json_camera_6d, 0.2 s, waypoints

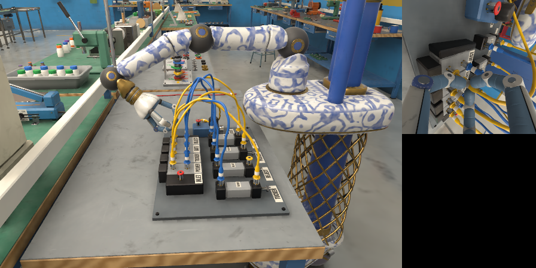R -87 -24 964, 78 61 15, 55 -56 -62, 11, tips 0 -14 132, 12 4 132, -11 8 132. Base. Camera 1309, -1 -89 -45
{"arm": {"position": [-0.087, -0.024, 0.964], "rotation": [0.296, -0.567, 0.769, 0.550, -0.557, -0.623], "gripper": 0.011, "thumb": [0.000, -0.014, 0.132], "index": [0.012, 0.004, 0.132], "middle": [-0.011, 0.008, 0.132]}, "base": [0.000, 0.000, 0.000]}

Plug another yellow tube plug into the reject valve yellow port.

{"arm": {"position": [-0.084, -0.019, 0.963], "rotation": [0.296, -0.567, 0.769, 0.550, -0.557, -0.622], "gripper": 0.000, "thumb": [0.000, -0.014, 0.132], "index": [0.001, 0.004, 0.125], "middle": [-0.002, 0.005, 0.126]}, "base": [0.000, 0.000, 0.000]}
